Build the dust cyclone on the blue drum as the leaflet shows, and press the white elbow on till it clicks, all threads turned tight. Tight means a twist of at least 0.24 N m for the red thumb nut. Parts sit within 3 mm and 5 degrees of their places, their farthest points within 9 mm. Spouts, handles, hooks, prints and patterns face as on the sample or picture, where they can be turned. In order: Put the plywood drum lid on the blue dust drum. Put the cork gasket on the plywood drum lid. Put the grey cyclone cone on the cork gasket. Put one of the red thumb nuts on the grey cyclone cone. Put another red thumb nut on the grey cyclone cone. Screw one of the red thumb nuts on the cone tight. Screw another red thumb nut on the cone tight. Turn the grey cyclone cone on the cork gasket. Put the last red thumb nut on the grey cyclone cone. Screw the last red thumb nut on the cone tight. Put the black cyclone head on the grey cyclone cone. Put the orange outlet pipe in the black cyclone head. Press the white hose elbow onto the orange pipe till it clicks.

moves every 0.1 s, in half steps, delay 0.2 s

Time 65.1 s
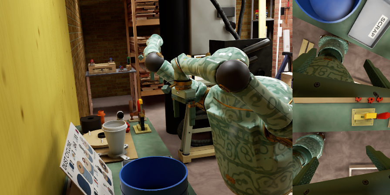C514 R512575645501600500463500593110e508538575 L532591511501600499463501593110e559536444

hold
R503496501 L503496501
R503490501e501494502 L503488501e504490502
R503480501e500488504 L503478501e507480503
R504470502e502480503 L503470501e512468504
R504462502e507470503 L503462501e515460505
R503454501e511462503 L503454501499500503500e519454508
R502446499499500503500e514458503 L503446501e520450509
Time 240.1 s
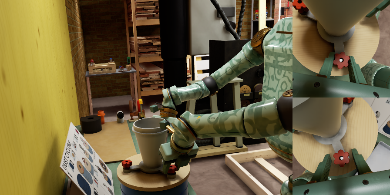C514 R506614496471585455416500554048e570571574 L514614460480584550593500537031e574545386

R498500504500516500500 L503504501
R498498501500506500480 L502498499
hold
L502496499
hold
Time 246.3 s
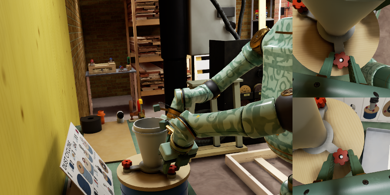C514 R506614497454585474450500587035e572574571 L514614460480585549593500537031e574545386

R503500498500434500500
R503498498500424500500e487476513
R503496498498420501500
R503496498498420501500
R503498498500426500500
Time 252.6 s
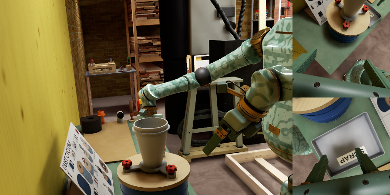C514 R497625538499598478400501506064e563560576 L547576421458580543572500570110e621523344

R494506513505494501500 L512490486
R499502505
hold
hold
R500500500 L501498502
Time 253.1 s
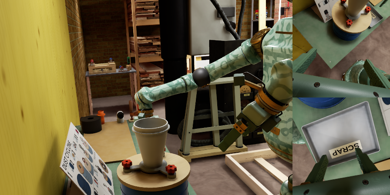C514 R494628542500599483400500498064e562560574 L551573416456580541568500573110e626522343

hold
B500496501
B501491502
B501487503
B502483503
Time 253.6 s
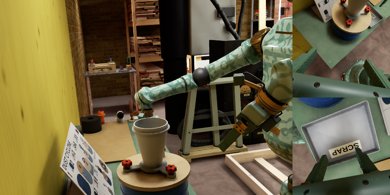C514 R494628543500599483400500498064e561560575 L551573417456580541568500573110e626522345

B502478504
B502473505
B503469506
B503465506
B504461507
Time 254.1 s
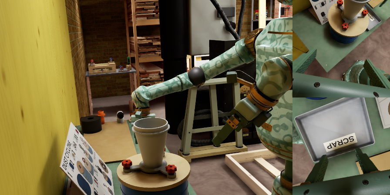C514 R490628553500599483400500496064e557560586 L549573428455580540567500574110e625522356

B504457508
B504454509
B504451510
B505448510
B506445510
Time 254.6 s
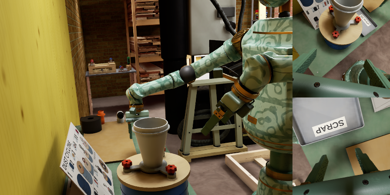C514 R482628571501599483400500493064e548560605 L544573448454580539565500576110e623522378

B506443511
B506441512
B506438512
B506436512
B506436512
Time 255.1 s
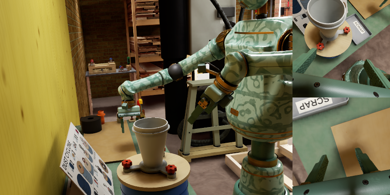C514 R470628594502599483401500489064e534560631 L538573473453580537562500579110e619522407

B506435512
B506434512
B506433513
B507434513
B507434513
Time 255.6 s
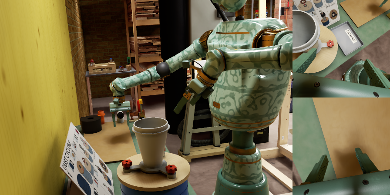C514 R456628619502599483401500485064e519560660 L529573502451580535558500581110e614522440

B506435512
B506435512
B506437512
B506438512
B506441511
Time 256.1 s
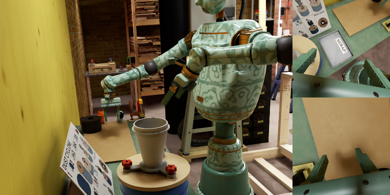C514 R441628644503599483402500480064e501560687 L519572531449580532554500584110e606522472

B506443511
B505445511
B505447510
B505451509
B504454508
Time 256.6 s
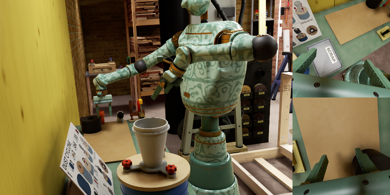C514 R426628665504599484403500476064e485560710 L509573555448580530551500586110e599522500

B504458508
B504461508
B503465507
B502469506
B502474505
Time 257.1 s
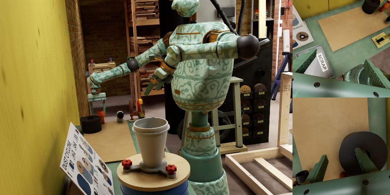C514 R415628680504599484404500473064e473560727 L501573572447580529548500588110e593522520

B502478504
B502482503
B502487502
B501492502
B500496501
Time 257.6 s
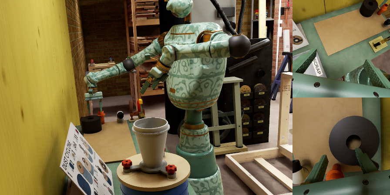C514 R410628688505599484404500472064e467560735 L497573581447580528547500588110e589522529

hold
hold
hold
hold
R508498493
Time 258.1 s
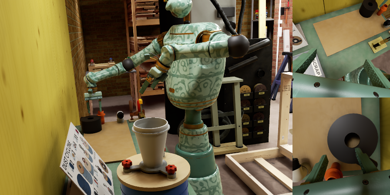C514 R409628688504599484404500472064e466560736 L497573581447580528547500588110e589522530

R513496487500498500500
R515498486
R513500487499498498500
R508502490
hold
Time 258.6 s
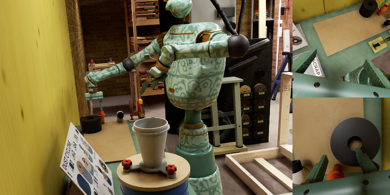C514 R412628685505599484404500471064e467560736 L497573581447580528547500588110e589522530

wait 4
R498498501
hold
hold
hold
R502510499
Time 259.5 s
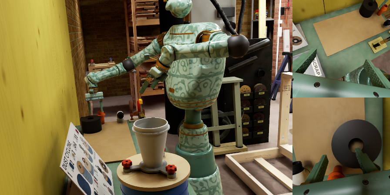C514 R412628685505598483404500470064e467560736 L497573581447580528547500588110e589522530

R503520498
R502532496501498502500
R502538496
R504536495
R504526495
R501516497
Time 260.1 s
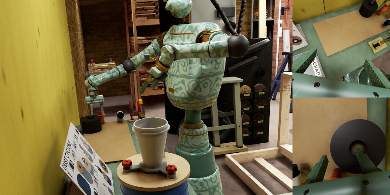C514 R412635684505599484405500470064e468564732 L497573581447580528547500588110e589522530

R501510497
R500506500
hold
hold
R501498502500500500467
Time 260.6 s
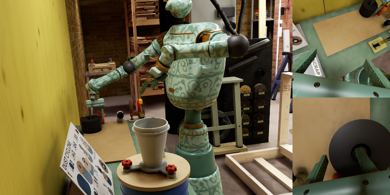C514 R413639683505599484405500470064e468565731 L497573581447580528547500588110e589522530

hold
hold
hold
hold
hold
R500488500
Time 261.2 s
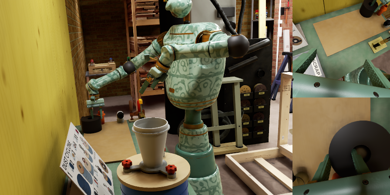C514 R413639683505599484405500470045e468564731 L497573581447580528547500588110e589522530

R501476497500502500500
R503458486500510500500
R506442471500518500500
R512428453500528500500
R517422439500534500500
R520420428500536500500
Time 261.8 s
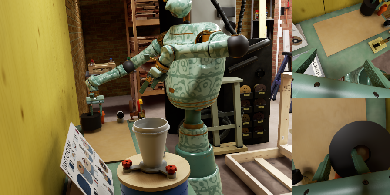C514 R413629679504599484402500479045e466561733 L497573581447580528547500588110e589522530

R520420425497536499500
R521422422497536499500
R519424423499538498500
R521424422500538500500
R521426422500538500500
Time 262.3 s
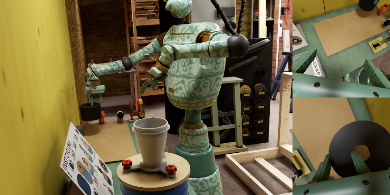C514 R418609661498599483401500513045e462555727 L497573581447580528547500588110e589522530

R521428422500538500500
R521428422500536500500
R521428422500536500500
R522426419500538500500
R523428421500538500500
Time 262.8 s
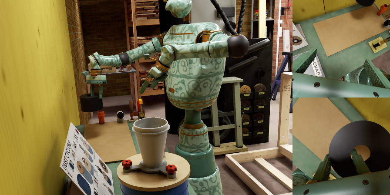C514 R424590640492599485411500546045e458545711 L497573581447580528547500588110e589522530

R521428422498536501500
R521428422498536501500
R522426424500536500500
R523428426501536502500
R521434429499534503500
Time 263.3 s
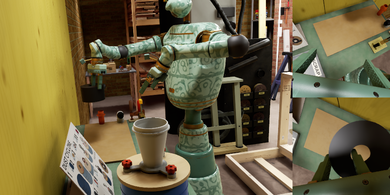C514 R429572619488599488432500573045e460530690 L497573581447580528547500588110e589522530

R518444440499530503500
R513454452500524500500
R509468469500516500500
R506480483
R503490493499504503500
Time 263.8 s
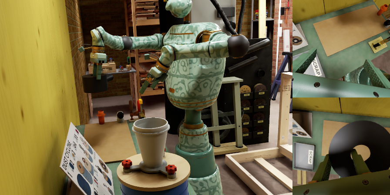C514 R433557603485599492454500589045e470518672 L497573581447580528547500588110e589522530

hold
R501498502500500500500
R501498502502500499500
hold
hold
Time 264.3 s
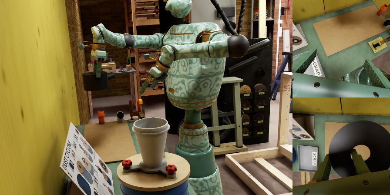C514 R434556601484598492456500590045e471517671 L497573581447580528547500588110e589522530

hold
B502505505
B505514514
B509526525
B512536535
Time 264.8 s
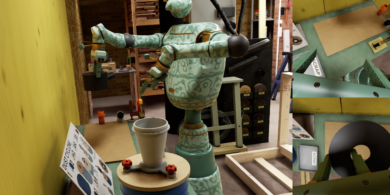C514 R434555600484598492456500590045e471517666 L498572580447580527546501589110e591522528

B515545543
B517552550
B518557556
B519561560
B520564562
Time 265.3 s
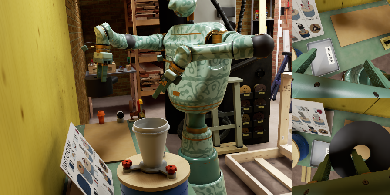C514 R449556557486598490443500582045e477517626 L515573547443580519532500595110e617522509

B520565562
B519563560
B518558556
B517553551
B515546545
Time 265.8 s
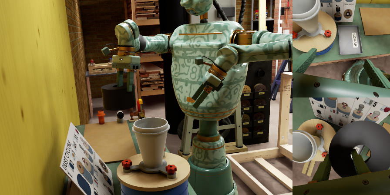C514 R483556499488598487426500567045e494517573 L549573504440580506511500599110e657522491

B512537537
B509527527
B506517516
hold
hold
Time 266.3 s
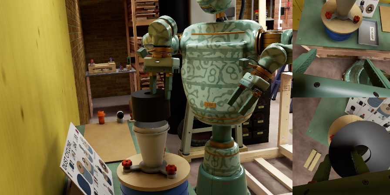C514 R510556469490598486417499556045e509517547 L575573482440580498497500600110e680522484

hold
R499498503
hold
hold
hold
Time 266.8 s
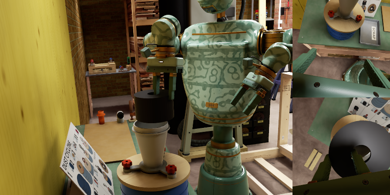C514 R510556468490598485417500556045e509517547 L575573482440580498496500600110e680522484

hold
hold
hold
hold
R491496505
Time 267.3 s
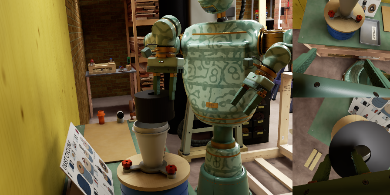C514 R510556468490598486417500556045e509517547 L575573482440580498496500600110e681522484

R482494509
R478496511
R482500509
hold
hold
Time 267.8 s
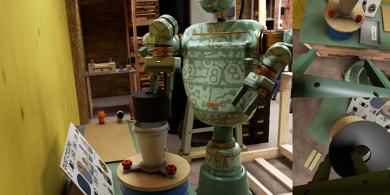C514 R507555469490598485417500556045e505517548 L575573482440580498496500600110e681522484

hold
hold
R499506503
R501514502
R500518500
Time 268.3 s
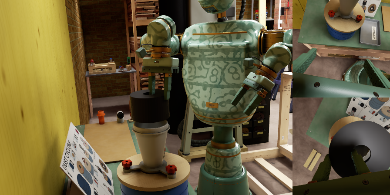C514 R507556470490598486417500556045e505518548 L575573482440580498496500600110e681522484

R501516502
R501516502
R499516503501500502500
R499516503
R501516502
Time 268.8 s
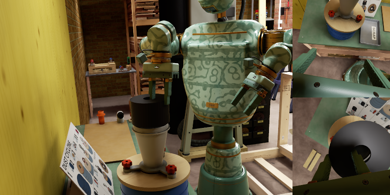C514 R506561470490598486417500556045e504521548 L575573482440580498496500600110e681522484

R501514502
R501510502
hold
R498500501
hold
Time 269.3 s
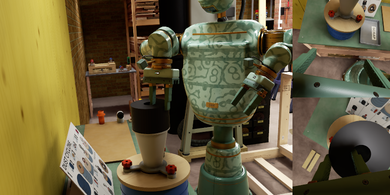C514 R507565470490598486417499556045e504523548 L575573482440580498496500600110e681522484

R501498502
R501500502500500500517
hold
hold
R501498502
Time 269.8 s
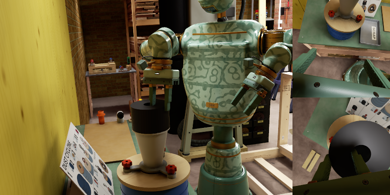C514 R506565470490598486417499556062e504523548 L575573482440580498496500600110e681522484

R501496502
R501488502
R500478500
R500466500500498500500
R498460504500496500500
